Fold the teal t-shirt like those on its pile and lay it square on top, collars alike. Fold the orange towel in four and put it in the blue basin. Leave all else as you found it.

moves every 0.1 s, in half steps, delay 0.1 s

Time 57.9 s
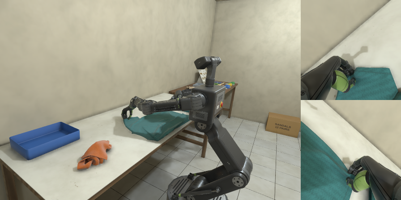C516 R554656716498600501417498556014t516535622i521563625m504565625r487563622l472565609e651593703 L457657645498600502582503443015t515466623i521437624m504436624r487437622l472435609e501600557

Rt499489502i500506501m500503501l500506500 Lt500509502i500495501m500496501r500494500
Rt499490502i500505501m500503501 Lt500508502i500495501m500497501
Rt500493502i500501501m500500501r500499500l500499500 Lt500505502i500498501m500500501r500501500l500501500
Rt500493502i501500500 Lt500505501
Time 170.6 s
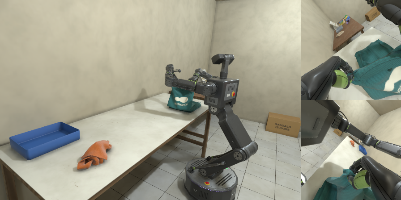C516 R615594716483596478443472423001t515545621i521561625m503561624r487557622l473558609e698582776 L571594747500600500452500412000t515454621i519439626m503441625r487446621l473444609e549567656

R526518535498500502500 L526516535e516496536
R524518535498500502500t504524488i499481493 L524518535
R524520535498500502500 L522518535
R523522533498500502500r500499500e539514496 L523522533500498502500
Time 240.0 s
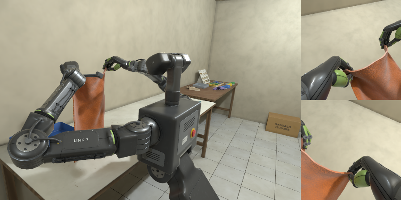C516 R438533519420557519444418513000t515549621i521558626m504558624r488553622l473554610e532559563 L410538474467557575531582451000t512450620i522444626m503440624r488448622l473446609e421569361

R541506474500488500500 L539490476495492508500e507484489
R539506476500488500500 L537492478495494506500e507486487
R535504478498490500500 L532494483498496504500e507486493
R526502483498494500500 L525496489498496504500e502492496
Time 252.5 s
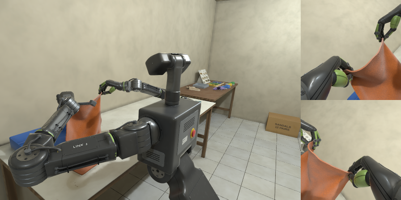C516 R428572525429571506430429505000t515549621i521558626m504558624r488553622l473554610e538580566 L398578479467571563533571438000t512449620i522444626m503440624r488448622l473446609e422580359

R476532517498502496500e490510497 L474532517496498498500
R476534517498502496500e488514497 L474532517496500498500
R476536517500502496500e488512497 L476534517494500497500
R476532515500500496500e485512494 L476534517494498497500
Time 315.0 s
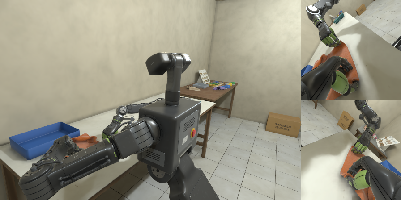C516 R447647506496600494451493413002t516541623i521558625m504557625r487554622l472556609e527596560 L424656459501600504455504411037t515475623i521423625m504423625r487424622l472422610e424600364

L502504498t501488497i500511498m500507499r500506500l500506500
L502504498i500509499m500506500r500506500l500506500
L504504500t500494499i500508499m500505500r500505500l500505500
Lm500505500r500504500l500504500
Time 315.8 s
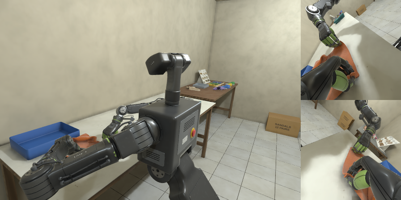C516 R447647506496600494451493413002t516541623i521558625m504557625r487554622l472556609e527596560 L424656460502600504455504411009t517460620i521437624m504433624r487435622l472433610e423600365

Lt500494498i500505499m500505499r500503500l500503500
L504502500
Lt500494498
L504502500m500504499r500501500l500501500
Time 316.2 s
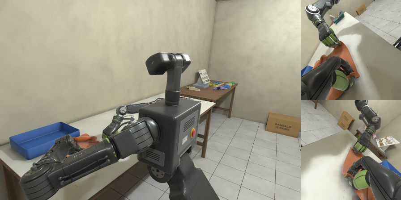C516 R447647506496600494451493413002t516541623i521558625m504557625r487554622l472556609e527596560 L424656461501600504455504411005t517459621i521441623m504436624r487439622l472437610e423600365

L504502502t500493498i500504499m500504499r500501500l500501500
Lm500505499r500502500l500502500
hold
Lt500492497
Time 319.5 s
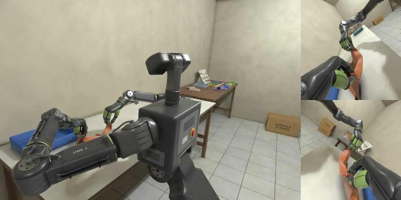C516 R444612510478595477438468428001t515542623i521558625m505557625r487552622l472554609e537588565 L418611466510595530469531410000t517457622i521442624m504443624r487446622l473444610e423589360

R499438506491510507500 L496442502511496495500
R500438504491510507500 L498440502513496495500
R502440502491508509500 L500440500515494496500
R506442503491508511500 L502442498512494497500t500494498i499506498
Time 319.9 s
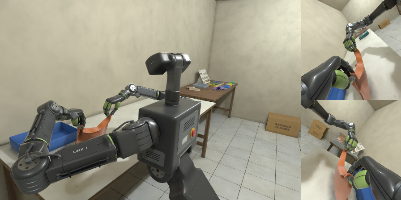C516 R444599511471592472435460436001t515542623i521558625m505557625r487552622l472554609e539583566 L416598467512591539473541412000t517457622i521442624m504443624r487446622l473444610e423587359

R508440501491508511500 L504442496512494497500
R508442497491508511500 L506442497514496498500
R511442495491508511500 L509442495514496498500t500494498m501502499e506482487
R512442497491508511500m500495498 L509442493512494497500e505484489
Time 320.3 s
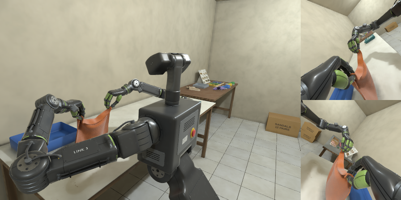C516 R444586510462587468434450443001t515542623i521558625m505557625r487552622l472554609e543581567 L417586466512587548478550416000t516457622i520442625m504443624r487446622l473444610e424585358

R515440496491508511500 L511440493512494497500e505490489
R515440494491508511500 L511442493514496498500r500501500
R517442492493508511500e516480502 L513442491514496498500i500507498
R517440492493508511500e518478502 L513442491514494498500
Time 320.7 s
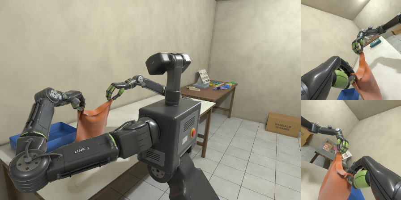C516 R447573509453581465436442451001t515542623i521558625m504557625r487552622l472554609e546578567 L419573465512581557482558421000t516456622i520442625m504443624r487446622l473444610e425582355

R519442492491508511500e518480500 L513442491512494497500
R519442490491508511500 L515444490513494495500l500501500
R519444490493508511500 L517444490515496496500
R519444490493508511500 L517444490514496498500
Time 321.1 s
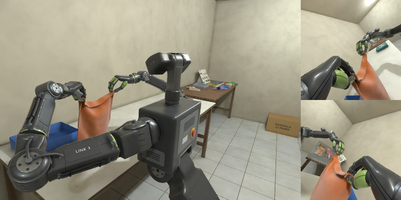C516 R450561507445575464438434458001t515542623i521558625m504558626r487552622l472554609e551574567 L421561463511575565488566426000t516457622i521442625m504443624r487447622l473444610e426579352

R521444490493506511500 L515444490512496499500t500493498
R523446490493504511500 L517446490512496499500
R523444488493504509500 L519444488512498497500
R526442487493504509500 L522444486510498497500t500493497i500508498m500503499
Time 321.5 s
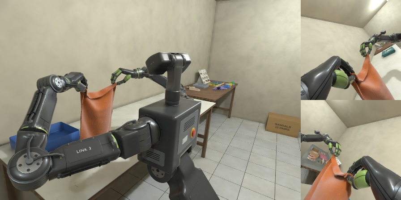C516 R454549505437568462442427465001t515543623i521559625m504558626r487552622l472554609e554570567 L424549462510568573490573433000t516456622i521442625m504443624r487447622l472445610e427578351

R528444483495504510500 L524444485512498499500r500501500
R530448483495506511500e519476496 L528448483512498499500
R532450481495504511500e521478496 L530452479512498499500m500503499l500501500
R534456480495504510500 L533456477510498499500t500492497
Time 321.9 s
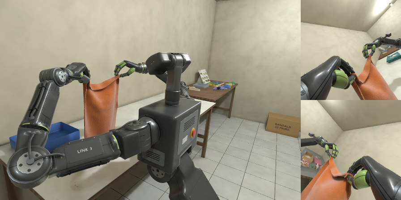C516 R460536501430561462447421471000t515543622i521559625m504558626r487552622l472554609e558565567 L430536458509561579493580440000t517457622i521443625m504444624r487448622l472445610e428575349

R537462478495504508500 L535462478508498499500
R539468476495502506500 L537468478506500499500e516488482
R539474474498500504500 L539474476504500498500e521486476
R537480474 L537480476e518490480
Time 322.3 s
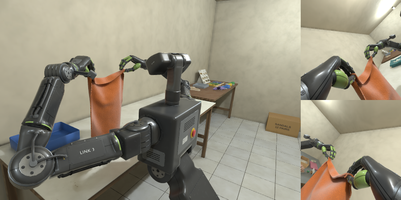C516 R466529497427557462449418474000t515543622i521559625m504558626r487552622l472554609e560562566 L437529454509557582494582443000t517457622i521443625m504444625r487448622l472446610e431573346

R530488481500500502500 L530488479502500500500e514498485
R521492488 L522494486e511500489
R511496493 L511496495
hold
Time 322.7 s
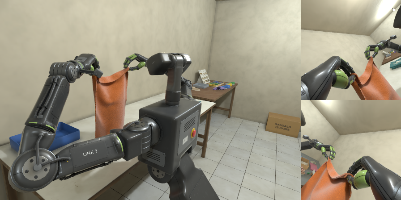C516 R472527493426556462450417474000t515543622i521559625m504558626r487552622l472554609e563561565 L442527450509556582494583445000t517457622i521443625m504444625r487448622l472446610e434572342

hold
hold
hold
hold
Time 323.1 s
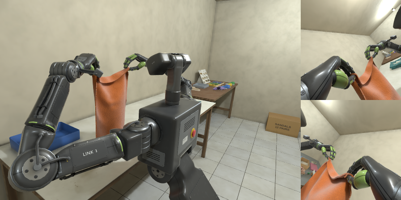C516 R472527493427556462450417474000t515543622i521559625m504558626r487552622l472554609e563561565 L442527450509556582494583444000t517457622i521443625m504444624r487448622l472446610e434572342

hold
hold
hold
hold
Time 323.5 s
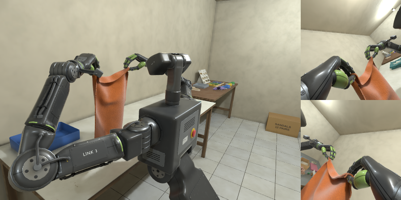C516 R472527493427556462450417474000t515543622i521559625m504558626r487552622l472554609e563561565 L442527450509556582494583444000t517457622i521443625m504444624r487448622l472446610e434572342

hold
hold
hold
hold
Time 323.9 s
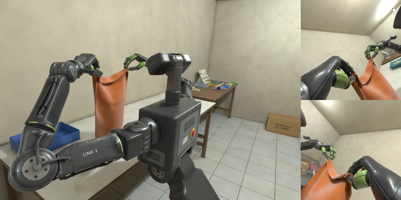C516 R472527493427556462450417474000t515543622i521559625m504558626r487552622l472554609e563561565 L442527450509556582494583444000t517457622i521443625m504444624r487448622l472446610e434572342

hold
hold
hold
hold
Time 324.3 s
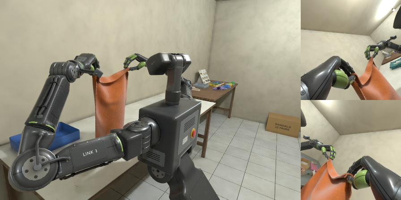C516 R472527493427556462450417474000t515543622i521559625m504558626r487552622l472554609e563561565 L442527450509556582494583444000t517457622i521443625m504444624r487448622l472446610e434572342

hold
hold
hold
hold
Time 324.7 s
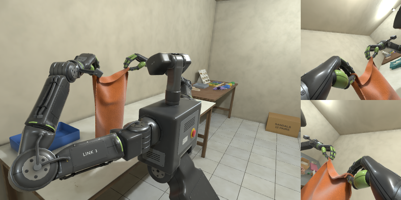C516 R472527493427556462450417474000t515543622i521559625m504558626r487552622l472554609e563561565 L442527450509556582494583444000t517457622i521443625m504444624r487448622l472446610e434572342

hold
hold
hold
hold
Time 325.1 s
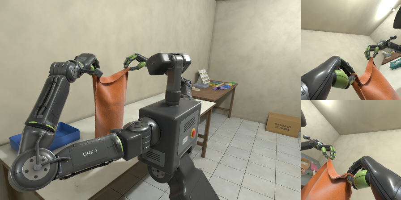C516 R472527493427556462450417474000t515543622i521559625m504558626r487552622l472554609e563561565 L442527450509556582494583444000t517457622i521443625m504444624r487448622l472446610e434572342

hold
hold
hold
hold
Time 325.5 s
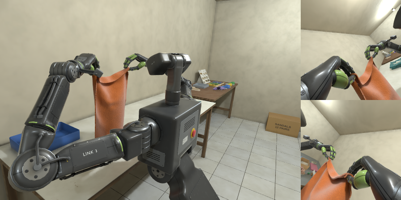C516 R472527493427556462450417474000t515543622i521559625m504558626r487552622l472554609e563561565 L442527450509556582494583444000t517457622i521443625m504444624r487448622l472446610e434572342

hold
hold
hold
hold
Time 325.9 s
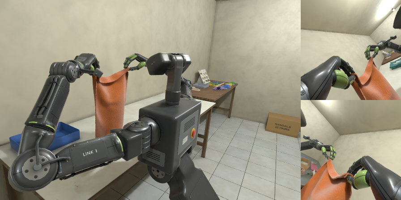C516 R472527493427556462450417474000t515543622i521559625m504558626r487552622l472554609e563561565 L442527450509556582494583444000t517457622i521443625m504444624r487448622l472446610e434572342

hold
hold
hold
hold
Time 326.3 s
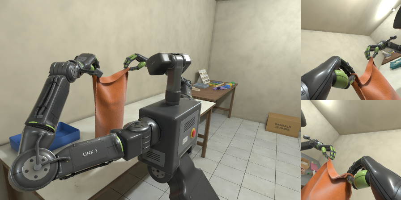C516 R472527493427556462450417474000t515543622i521559625m504558626r487552622l472554609e563561565 L442527450509556582494583444000t517457622i521443625m504444624r487448622l472446610e434572342

hold
hold
hold
hold
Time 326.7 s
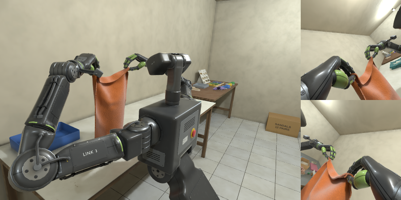C516 R472527493427556462450417474000t515543622i521559625m504558626r487552622l472554609e563561565 L442527450509556582494583444000t517457622i521443625m504444624r487448622l472446610e434572342

hold
hold
hold
hold
hold
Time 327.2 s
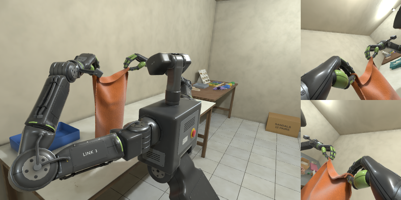C516 R472527493427556462450417474000t515543622i521559625m504558626r487552622l472554609e563561565 L442527450509556582494583444000t517457622i521443625m504444624r487448622l472446610e434572342

hold
hold
L500500498
R504500502 L500502496
R506504505 L499504494
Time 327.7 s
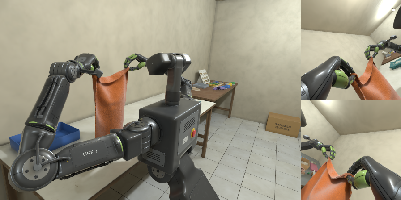C516 R472527493427556462450417474000t515543622i521559625m504558626r487552622l472554609e563561565 L442527449509556582494583444000t517457622i521443625m504444624r487448622l472446610e435572342

R505508507 L497506494
R507508507 L497508494
R507508509 L497508494
R505508509 L497508492
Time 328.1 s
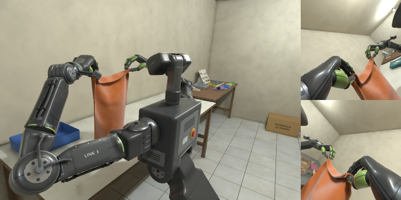C516 R473529494427556462450417474000t515543622i521559625m504558626r487552622l472554609e565562565 L441529448509556582494583444000t517457622i521443625m504444625r487448622l472446610e437573340

R505508507 L497508494
R506506505 L498506496
R504504504 L498504496
hold
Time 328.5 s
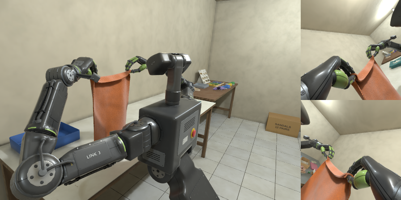C516 R474530496427556462450417474000t515543622i521559625m504558626r487552622l472554609e568564565 L440531447509556582494583445000t517457622i521443625m504444625r487448622l472446610e439573338

hold
hold
hold
hold
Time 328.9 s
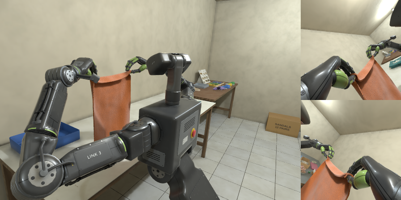C516 R474531496427556462450417474000t515543622i521559625m504558626r487552622l472554609e568564565 L440531447509556582494583445000t517457622i521443625m504444625r487448622l472446610e440573337

hold
hold
hold
hold
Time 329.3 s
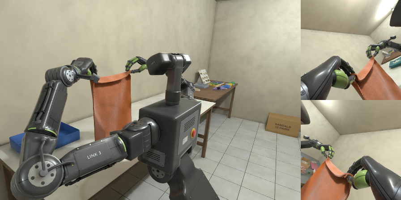C516 R474531496427556462450417474000t515543622i521559625m504558626r487552622l472554609e568564565 L440531447509556582494583444000t517457622i521443625m504444625r487448622l472446610e440573337

hold
hold
hold
hold
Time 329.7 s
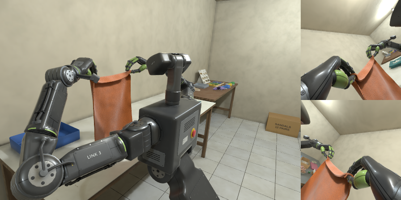C516 R474531496427556462450417474000t515543622i521559625m504558626r487552622l472554609e568564565 L440531447509556582494583444000t517457622i521443625m504444625r487448622l472446610e440573337

hold
hold
hold
hold
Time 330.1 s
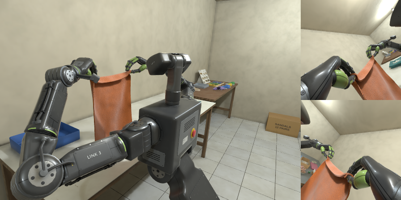C516 R474531496427556462450417474000t515543622i521559625m504558626r487552622l472554609e568564565 L440531447509556582494583444000t517457622i521443625m504444625r487448622l472446610e440573337

hold
hold
hold
hold
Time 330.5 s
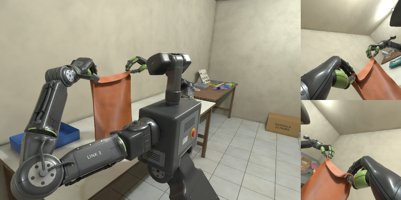C516 R474531496427556462450417474000t515543622i521559625m504558626r487552622l472554609e568564565 L440531447509556582494583444000t517457622i521443625m504444625r487448622l472446610e440573337

hold
hold
hold
hold
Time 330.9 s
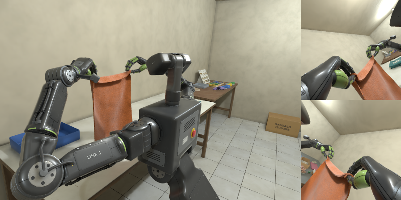C516 R474531496427556462450417474000t515543622i521559625m504558626r487552622l472554609e568564565 L440531447509556582494583444000t517457622i521443625m504444625r487448622l472446610e440573337

hold
hold
hold
hold
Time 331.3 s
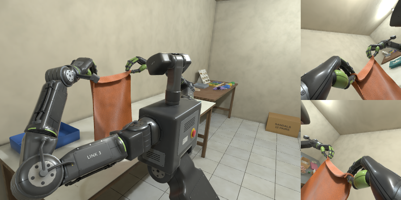C516 R474531496427556462450417474000t515543622i521559625m504558626r487552622l472554609e568564565 L440531447509556582494583444000t517457622i521443625m504444625r487448622l472446610e440573337

hold
hold
hold
R500504502 L500498502
R498510504 L496500504
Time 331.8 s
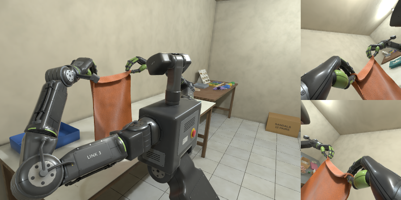C516 R474531496427556462450417474000t515543622i521559625m504558626r487552622l472554609e568564565 L440531447509556582494583444000t517457622i521443625m504444625r487448622l472446610e440573337

R493518505 L491502505
R487522509 L489506509
R482524514500500498500 L485514512498500502500
R478524516502500498500 L478520516
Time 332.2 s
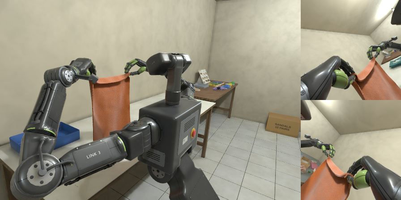C516 R472535497427556462450417474000t515543622i521559625m504558626r487552622l472554609e569567565 L438532448509556582494583444000t517457622i521443625m504444625r487448622l472446610e438573339

R476526517502500498500 L476522517498500500500
R476524517 L476524517496500500500
R476522517500500498500 L476524517
R476524517 L476522515
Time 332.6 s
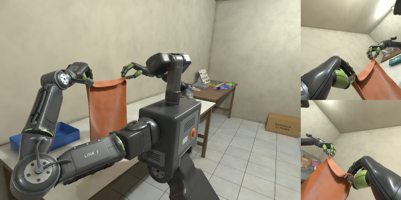C516 R467540501427557462449418473000t515543622i521559625m504558626r487552622l472554609e567569566 L433537451509558581494582443000t517457622i521443625m504444625r487448622l472446610e436574340

R476524517502502498500e494504501 L476520515498498502500
R478522518502502496500e492502501 L476520517
R478520518502500496500e488508503 L478522518496500500500
R476522517502500496500e486508502 L476522517496500500500
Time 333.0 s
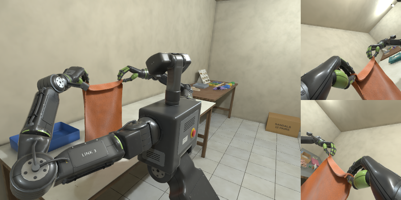C516 R461546505429560463447420472000t515543622i521559625m504558626r487552622l472554609e564571566 L427543456509559580494581441000t517457622i521443625m504444625r487448622l472446610e433576343

R474520517502500496500 L474520517496500502500
R474518517502500496500 L476518517494500501500
R476520517502500496500 L476518517
R476520517502500496500 L476520517496500502500
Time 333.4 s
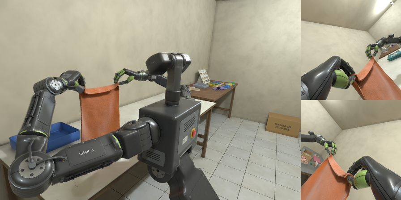C516 R455551508431562464445422471001t515542623i521558625m504558626r487552622l472554609e561572567 L422547459509562578493578438000t517457622i521443625m504444625r487448622l472446610e431578347

R478520518502500496500 L476522517494500501500
R478522518502502496500 L478520516
R478522516502502496500 L478520516496498502500
R478522516502500496500 L478522516494498501500
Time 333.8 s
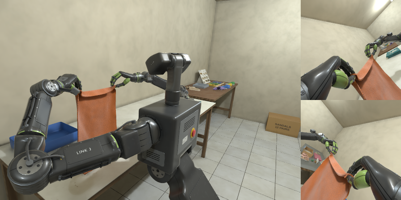C516 R449557513433565465442424470001t515542623i521558625m504558626r487552622l472554609e557575567 L416553463509565576493576436000t517457622i521443625m504444625r487448622l472446610e427580352

R478524516503500494500 L478522516494500501500
R478524516503500494500 L478524516494500501500
R478524516503500494500 L480524516494500501500
R480524516502500496500 L480522514496500502500
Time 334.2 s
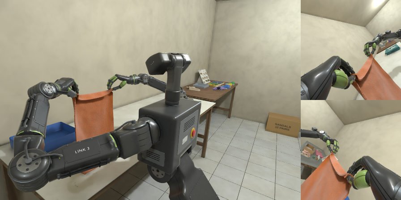C516 R445562516435568466440427468001t515542623i521558625m504557626r487552622l472554609e554576567 L411558467508568573492573432000t517457622i521443625m504444625r487448622l472446610e425581355

R480524514502500496500 L478522514496500502500e490502517
R480524514503502494500e486502500 L480524514494500499500e493500513
R480524514505502494500e482500498 L480524516494498499500
R480522514504500496500e484504500 L480524514494498501500
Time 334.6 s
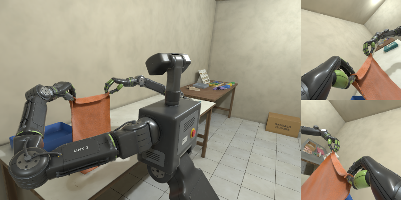C516 R439568520438572468436430467001t515542623i521558625m504557626r487552622l472554609e549578567 L405565471508571570492570429000t517457623i521443625m504444625r487448622l472446610e422582359

R482524514502500496500 L483524512496500502500
R485520510 L487522511496500502500
R489510507502500498500 L489508507498500502500
R495512506 L493508505
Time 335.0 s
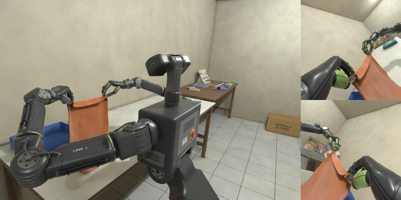C516 R435573523440574469435432466001t515542623i521558625m504557626r487552622l472554609e546580567 L401570473507574567492567427000t517457623i521443625m504444625r487448622l472446610e421584363

R500504504 L498504502498500500500
Lm500503499
hold
Lt500491497
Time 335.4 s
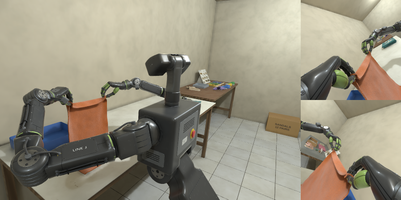C516 R434575523441574469434433465001t515542623i521558625m504557626r487552622l472554609e546580567 L400571474508575566492567426000t517457623i521443625m504444625r487448622l472446610e420585363

R502498498 Li499508497r500501500
hold
Ll500501500
L502496498
